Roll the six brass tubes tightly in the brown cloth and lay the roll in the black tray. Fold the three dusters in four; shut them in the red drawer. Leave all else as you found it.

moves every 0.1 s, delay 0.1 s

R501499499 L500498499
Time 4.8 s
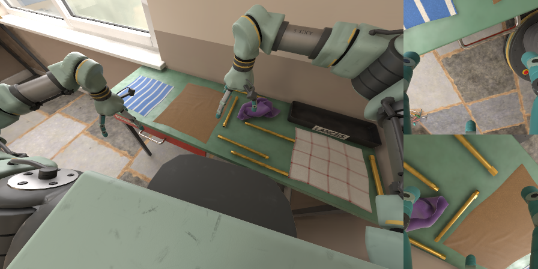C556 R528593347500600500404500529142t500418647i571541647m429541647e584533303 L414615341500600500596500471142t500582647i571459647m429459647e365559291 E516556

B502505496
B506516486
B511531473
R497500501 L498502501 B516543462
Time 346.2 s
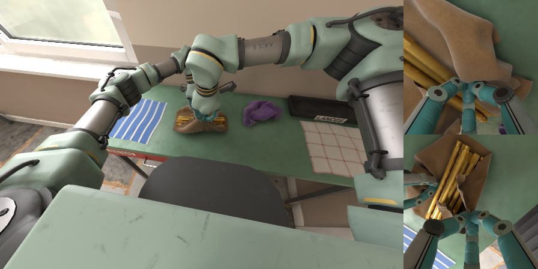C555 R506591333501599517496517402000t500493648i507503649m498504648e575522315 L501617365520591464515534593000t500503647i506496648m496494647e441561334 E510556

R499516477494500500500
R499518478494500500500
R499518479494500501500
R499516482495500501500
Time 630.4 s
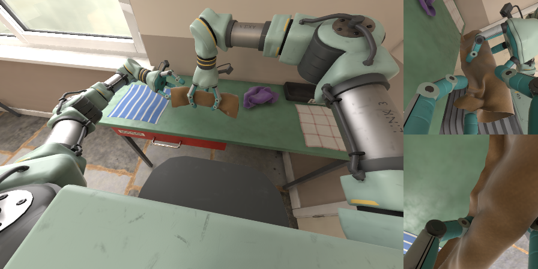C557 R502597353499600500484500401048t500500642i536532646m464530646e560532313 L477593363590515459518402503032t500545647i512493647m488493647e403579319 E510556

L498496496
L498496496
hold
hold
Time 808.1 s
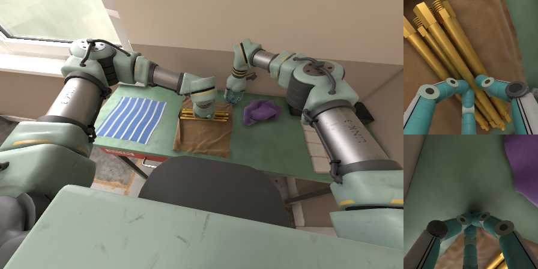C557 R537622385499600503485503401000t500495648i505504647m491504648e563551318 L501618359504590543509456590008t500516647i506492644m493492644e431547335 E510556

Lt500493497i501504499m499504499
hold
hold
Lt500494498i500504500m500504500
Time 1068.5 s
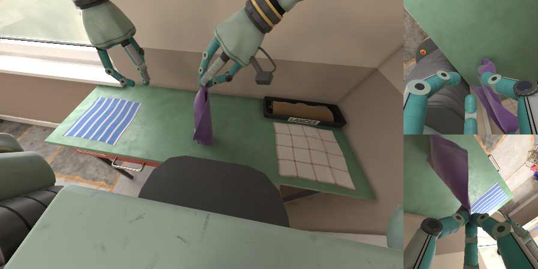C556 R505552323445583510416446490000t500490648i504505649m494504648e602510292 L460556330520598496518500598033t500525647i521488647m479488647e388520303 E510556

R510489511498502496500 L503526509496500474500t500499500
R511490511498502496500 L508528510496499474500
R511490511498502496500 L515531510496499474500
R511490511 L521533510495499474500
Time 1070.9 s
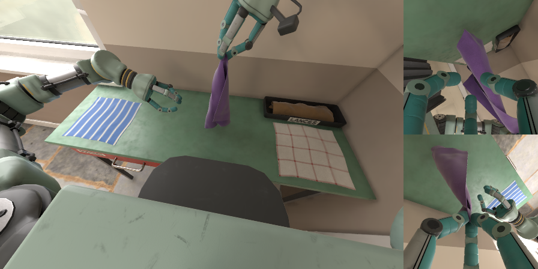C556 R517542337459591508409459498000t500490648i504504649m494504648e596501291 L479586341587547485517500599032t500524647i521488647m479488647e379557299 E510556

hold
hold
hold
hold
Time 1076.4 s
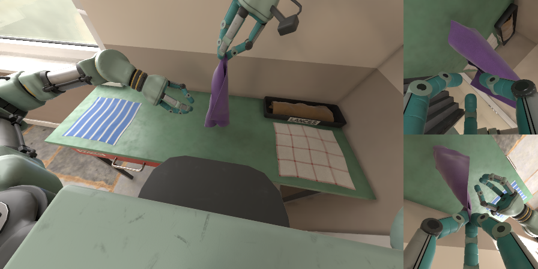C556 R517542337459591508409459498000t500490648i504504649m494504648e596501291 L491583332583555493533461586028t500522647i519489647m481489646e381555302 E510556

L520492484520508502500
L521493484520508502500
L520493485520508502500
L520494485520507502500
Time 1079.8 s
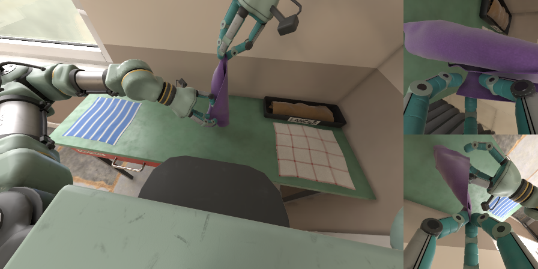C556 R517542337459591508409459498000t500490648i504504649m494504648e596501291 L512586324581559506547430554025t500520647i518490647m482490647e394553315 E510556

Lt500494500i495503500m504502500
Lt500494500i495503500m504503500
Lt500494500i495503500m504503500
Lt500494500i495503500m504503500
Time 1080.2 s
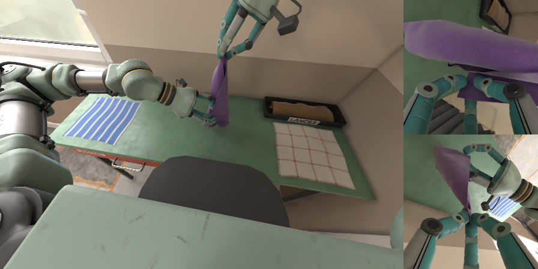C556 R517542337459591508409459498000t500490648i504504649m494504648e596501291 L512586324581559506547430554012t500512647i512493647m487492647e394553315 E510556

Lt500494500i495503500m505502500
Lt500494500i495503500m505502500
Lt500494500i495503500m505503500
Lt500493499i494503499m505504499
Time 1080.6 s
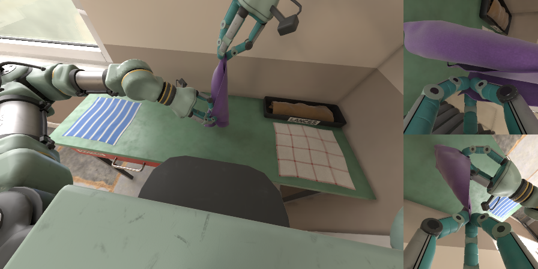C556 R517542337459591508409459498000t500490648i504504649m494504648e596501291 L512586324581559506547430554002t500507648i508496647m490494648e394553315 E510556

Li493504499m507504499
Li495502497m505503497
Lt500483490i481511487m520512487
Lt500472481i469518473m533519473
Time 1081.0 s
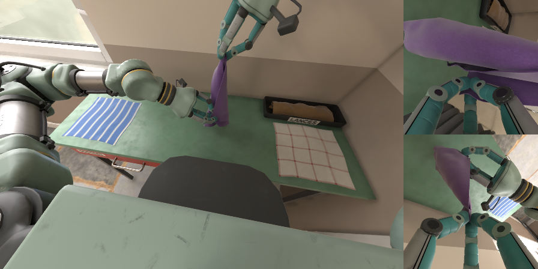C556 R517542337459591508409459498000t500490648i504504649m494504648e596501291 L512586324581559506547430554001t500506649i507496649m490494649e394553315 E510556

Lt500466474i461522461m540524462
Lm539524462
L501499498
Li462522462
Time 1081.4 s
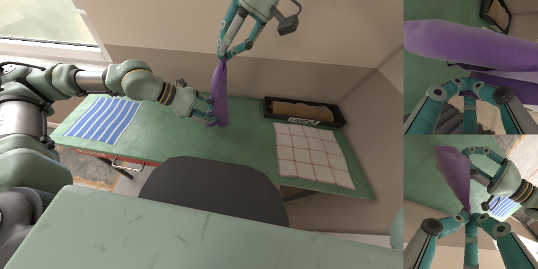C556 R517542337459591508409459498000t500490648i504504649m494504648e596501291 L512586324581559506547430554000t500504648i506496648m492494648e394553315 E510556

L501499497
hold
hold
L501498497
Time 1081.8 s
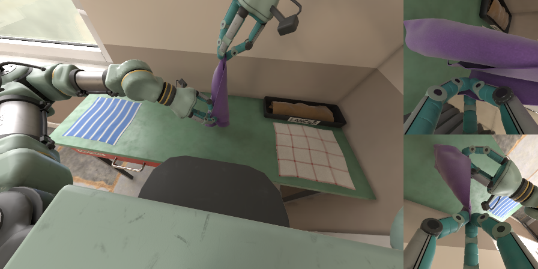C556 R517542337459591508409459498000t500490648i504504649m494504648e596501291 L512586324581559506547430554000t500504648i506496648m492494648e394553315 E510556

hold
hold
hold
L501499497m538523463
hold
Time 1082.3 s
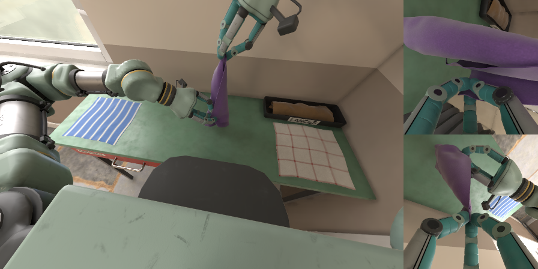C556 R517542337459591508409459498000t500490648i504504649m494504648e596501291 L512585323581559506547430554000t500504648i506496648m492494648e394553315 E510556

L501499497
hold
hold
hold
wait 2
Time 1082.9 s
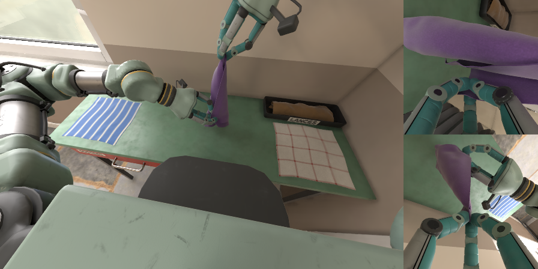C556 R517542337459591508409459498000t500490648i504504649m494504648e596501291 L512585323581559506547430554000t500504648i506496648m492494648e395553315 E510556

hold
hold
hold
hold
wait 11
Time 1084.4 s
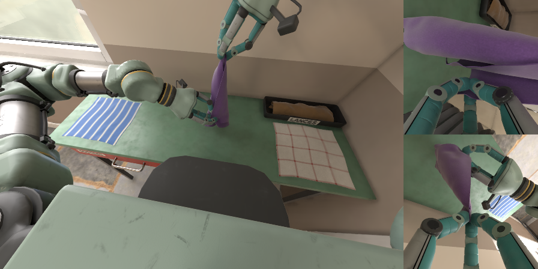C556 R517542337459591508409459498000t500490648i504504649m494504648e596501291 L512585323581559506547430554000t500504648i506496648m492494648e395553315 E510556

hold
hold
hold
hold
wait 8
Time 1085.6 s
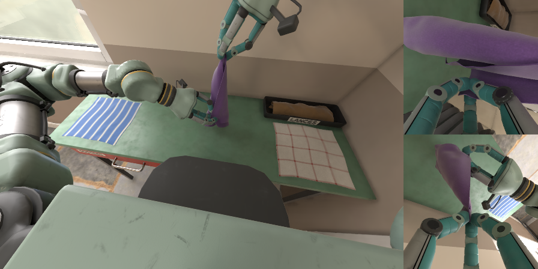C556 R517542337459591508409459498000t500490648i504504649m494504648e596501291 L512585323581559506547430554000t500504648i506496648m492494648e395553315 E510556

hold
hold
hold
hold
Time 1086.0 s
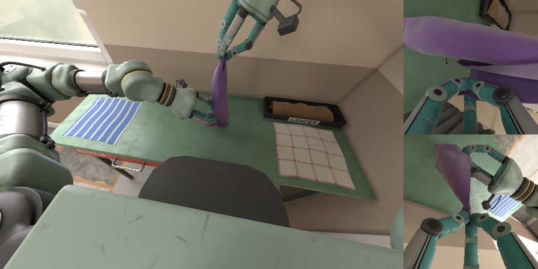C556 R517542337459591508409459498000t500490648i504504649m494504648e596501291 L512585323581559506547430554000t500504648i506496648m492494648e395553315 E510556

hold
hold
hold
hold
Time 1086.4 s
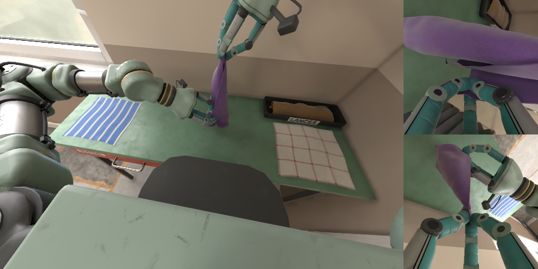C556 R517542337459591508409459498000t500490648i504504649m494504648e596501291 L512585323581559506547430554000t500504648i506496648m492494648e394553315 E510556

hold
hold
hold
hold
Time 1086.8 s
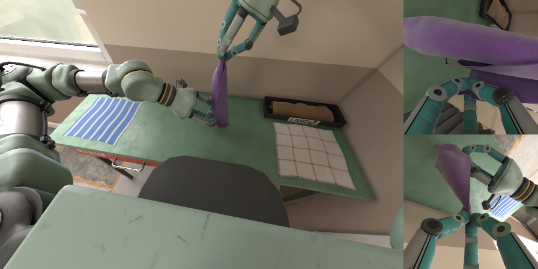C556 R517542337459591508409459498000t500490648i504504649m494504648e596501291 L512585323581559506547430554000t500504648i506496648m492494648e395553315 E510556

hold
R501498497500500501500 L494497498500501502500
R501498496500499501500 L488496499500501505500
R501497494 L480494499500502507500
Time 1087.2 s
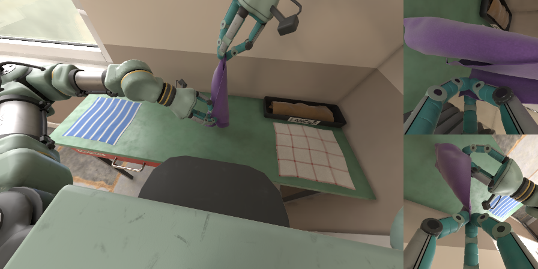C556 R517542337459591508409459498000t500490648i504504649m494504648e596501291 L511585323580559505548430553000t500504648i506496648m492494648e394553315 E510556

R501497493501498501500 L476493499500503509500
R501498492501499502500 L472491500500503510500
R501499491502498502500 L470489500500504511500
R501500490501498502500 L467487500500504512500e489477487
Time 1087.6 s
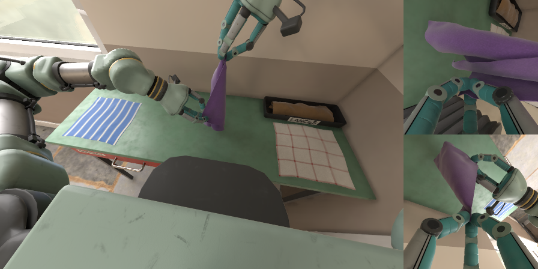C556 R517541335457590508410457497000t500490648i504504649m494504648e598502290 L503584323575566503555435552000t500504648i506496648m492494648e391548312 E510556

R500501489501498502500 L466485500500504514500
R500502488501498503500 L464483501500504514500
R498504487502498503500 L464482501500505515500
R497506487502498503500 L463480502500505515500
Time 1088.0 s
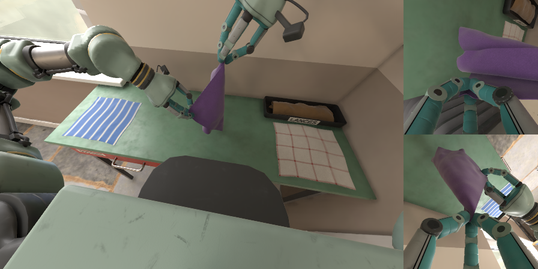C556 R517542332455589508411455494000t500490648i504504649m494504648e600503289 L492580323565576500566444550000t500504648i506496648m492494648e386541308 E510556

R496508486502497502500 L464478501500505516500
R495509486502497502500 L465476502500505516500
R494510485502497503500 L466475502501505516500
R492511486 L468474502501505516500
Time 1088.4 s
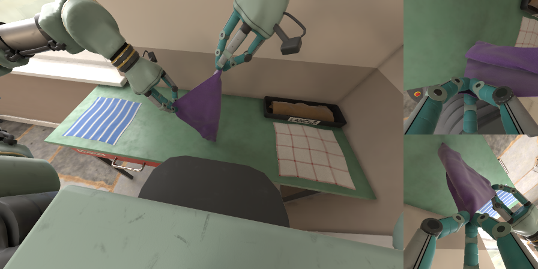C556 R515544328453588509412453490000t500490648i504505649m494504648e603505289 L480573324551586497577456546000t500504648i506496648m492494648e384534304 E510556

R490512486501498503500 L470474502501505516500
R489512486502498502500 L473474502501504515500
R488513486502498502500 L475474502501504515500
R488512487502498502500 L478475501502504514500
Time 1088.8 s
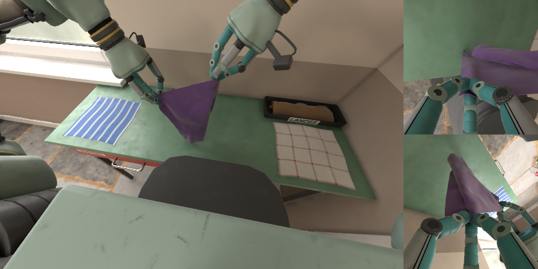C556 R509546330450586509414451487000t500490648i503505649m494504648e602505296 L467563331536593496585468541000t500504648i506496648m492494648e382525308 E510556

R487511488501498502500 L481476501502504513500
R487510489501498502500 L484478501502504512500
R487510490501498502500 L486480501502503511500
R488509491501498502500 L488482500501503510500
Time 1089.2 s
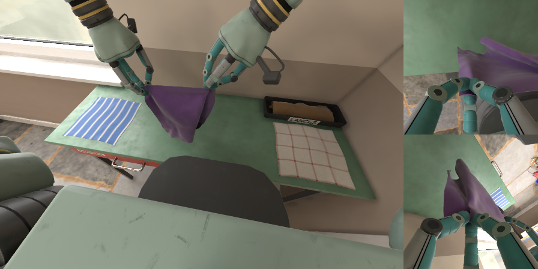C556 R504550327448585509415450485000t500490648i503505649m494504648e601506297 L460557332523597497591480537000t500504648i506496648m492494648e384517307 E510556

R490508492 L490484499501502508500
R493504495501499501500 L494489499501502506500
L497493499
R499500498
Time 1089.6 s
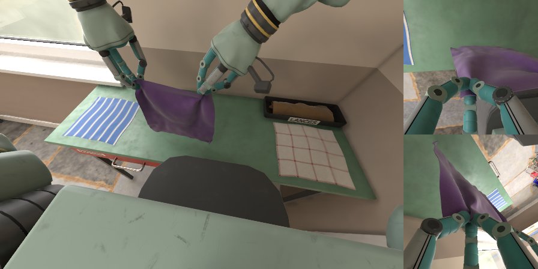C556 R504555319447584509416449484000t500490648i503505649m494504648e602510293 L460555326515599498593487534000t500504648i506496648m492494648e389515301 E510556

hold
hold
hold
hold
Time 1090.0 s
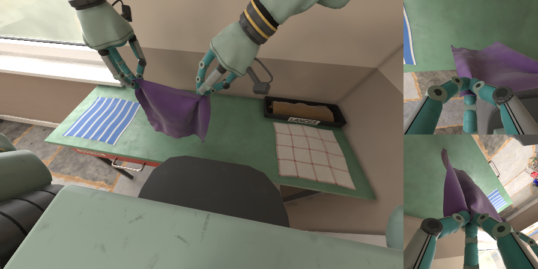C556 R504555319447584509416449483000t500490648i503505649m494504648e602510293 L460554326514599498593488534000t500504648i506496648m492494648e389514301 E510556

hold
hold
hold
hold
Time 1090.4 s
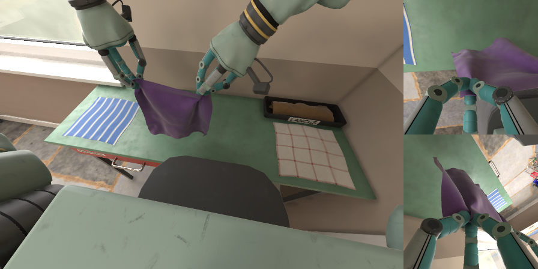C556 R504555319447584509416449483000t500490648i503505649m494504648e602510293 L460554326514599498593488534000t500504648i506496648m492494648e389514301 E510556

hold
hold
hold
hold
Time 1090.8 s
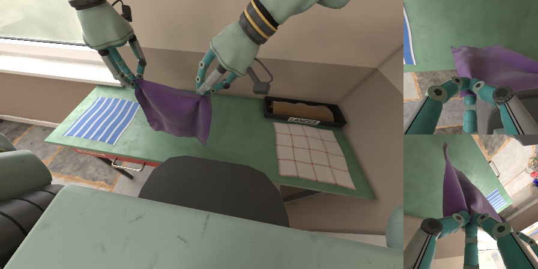C556 R504555319447584509416449483000t500490648i503505649m494504648e602510293 L460554326514599498593488534000t500504648i506496648m492494648e389514301 E510556

hold
hold
hold
hold
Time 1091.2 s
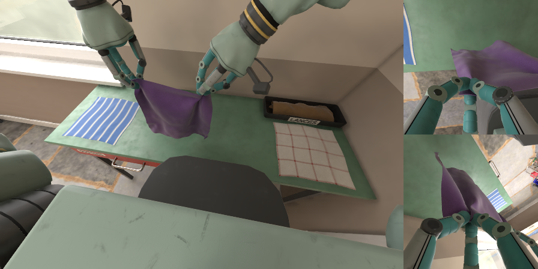C556 R504555319447584509416449483000t500490648i503505649m494504648e602510293 L460554326514599498593488534000t500504648i506496648m492494648e389514301 E510556

hold
hold
hold
hold
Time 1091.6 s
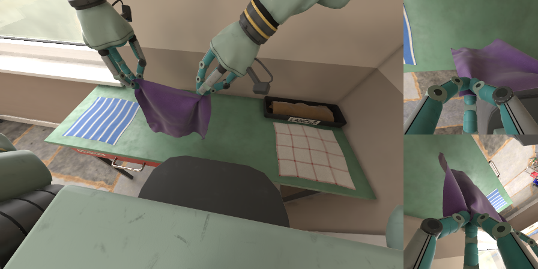C556 R504555319447584509416449483000t500490648i503505649m494504648e602510293 L460554326514599498593488534000t500504648i506497648m492494648e389514301 E510556

hold
hold
hold
hold
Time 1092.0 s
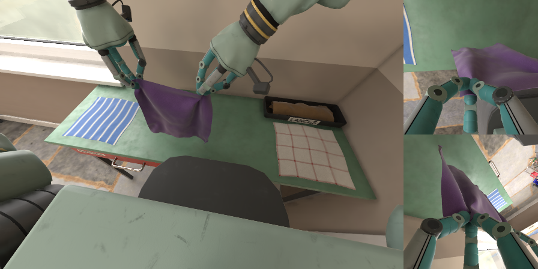C556 R504555319447584509416449483000t500490648i503505649m494504648e602510293 L460554326514599498593488534000t500504648i506496648m491495648e389514301 E510556

hold
hold
hold
hold
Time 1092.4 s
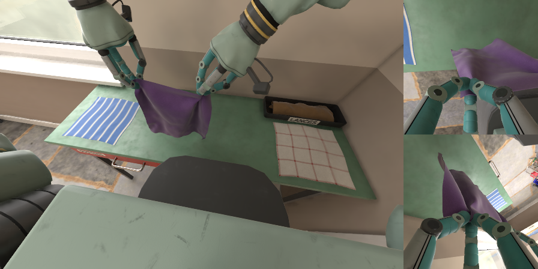C556 R504555319447584509416449483000t500490648i503505649m494504648e602510293 L460554326514599498593488534000t500504648i506496648m491495648e389514301 E510556

hold
hold
hold
hold
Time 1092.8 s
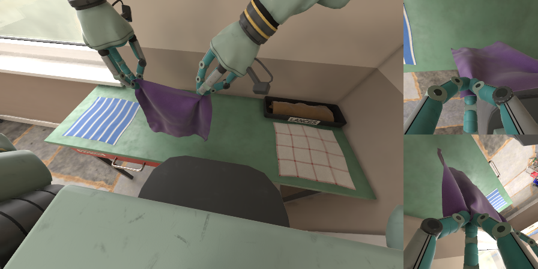C556 R504555319447584509416449483000t500490648i503505649m494504648e602510293 L460554326514599498593488534000t500504648i506496648m491495648e389514301 E510556

hold
hold
hold
hold
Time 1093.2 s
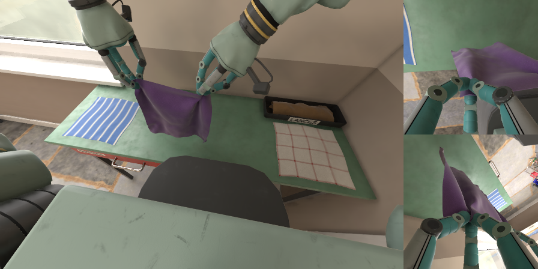C556 R504555319447584509416449483000t500490648i503505649m494504648e602510293 L460554326514599498593488534000t500504648i506496648m491495648e389514301 E510556

hold
hold
hold
hold
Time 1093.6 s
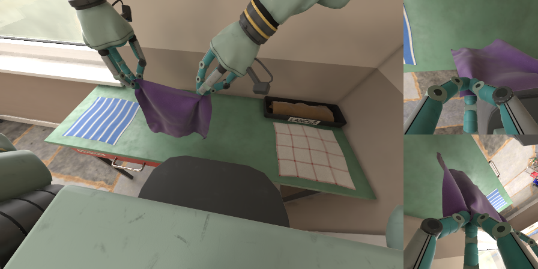C556 R504555319447584509416449483000t500490648i503505649m494504648e602510293 L460554326514599498593488534000t500504648i506496648m491495648e389514301 E510556

hold
hold
hold
hold
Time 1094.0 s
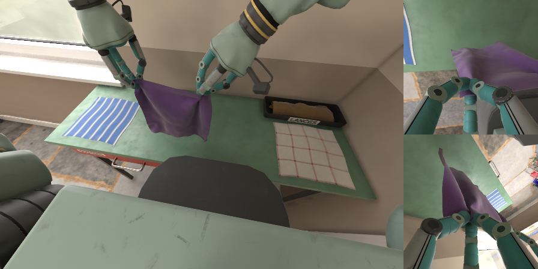C556 R504555319447584509416449483000t500490648i503505649m494504648e602510293 L460554326514599498593488534000t500504648i506496648m491495648e389514301 E510556

hold
hold
hold
hold
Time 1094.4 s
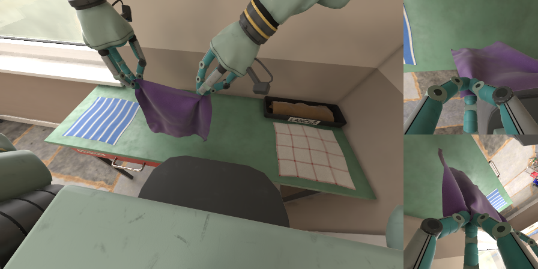C556 R504555319447584509416449483000t500490648i503505649m494504648e602510293 L460554326514599498593488534000t500504648i506496648m491495648e389514301 E510556

hold
hold
hold
hold
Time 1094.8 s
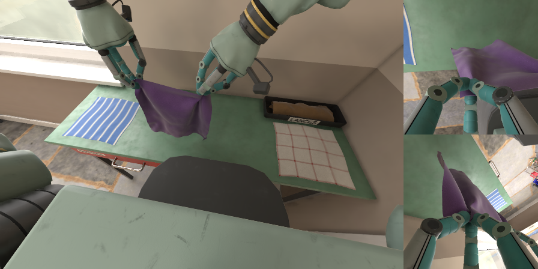C556 R504555319447584509416449483000t500490648i503505649m494504648e602510293 L460554326514599498593488534000t500503648i506496648m491495648e389514301 E510556

hold
hold
hold
hold
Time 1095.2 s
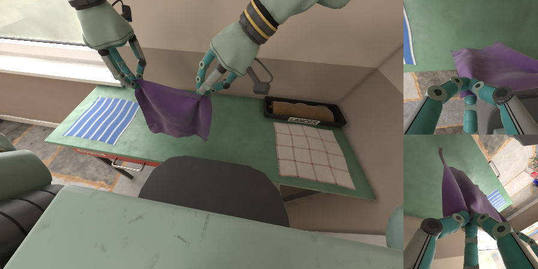C556 R504555319447584509416449483000t500490648i503505649m494504648e602510293 L460554326514599498593488534000t500503648i506496648m491495648e389514301 E510556

hold
hold
hold
hold
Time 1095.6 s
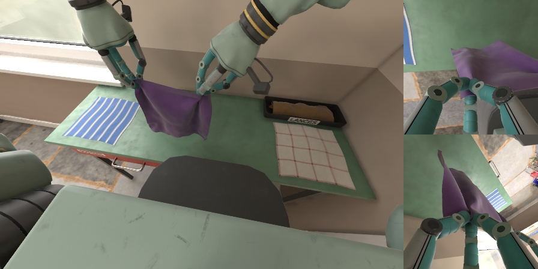C556 R504555319447584509416449483000t500490648i503505649m494504648e602510293 L460554326514599498593488534000t500503648i506496648m491495648e389514301 E510556

hold
hold
hold
hold
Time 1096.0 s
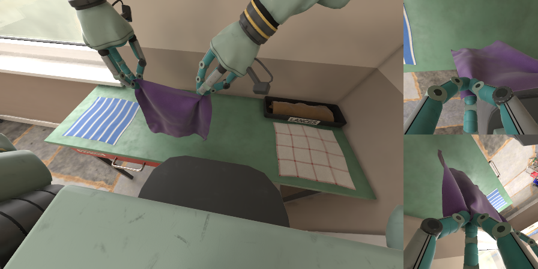C556 R504555319447584509416449483000t500490648i503505649m494504648e602510293 L460554326514599498593488534000t500503648i506496648m491495648e389514301 E510556

hold
hold
hold
hold
